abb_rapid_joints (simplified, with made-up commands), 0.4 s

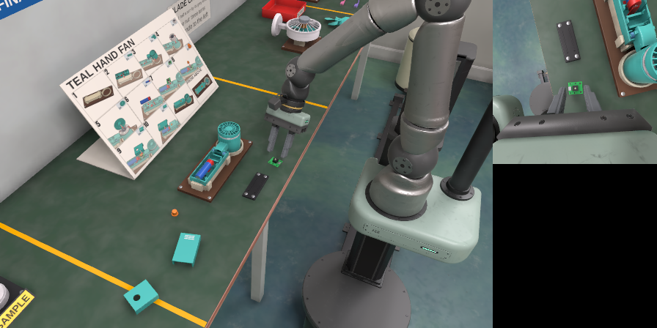R joints 107 2 12 136 33 45 -110, 95 -336 41, 39 -7 -92, -16 -99 0, 34. Torso joints 467. Base. Camera 880 -61 775, -65 -31 -69, -43 90 0
MoveAbsJ [107.2,2.4,11.8,135.6,33.1,45.3,-110.4], v10, fine, tool0;
g_MoveTo 34.1;
Set_torso [466.5];
Set_base [0.0,0.0,0.0];

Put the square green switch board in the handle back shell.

MoveAbsJ [106.6,3.7,12.1,136.0,33.6,43.6,-110.5], v20, fine, tool0;
Set_base [-0.2,0.0,0.0];
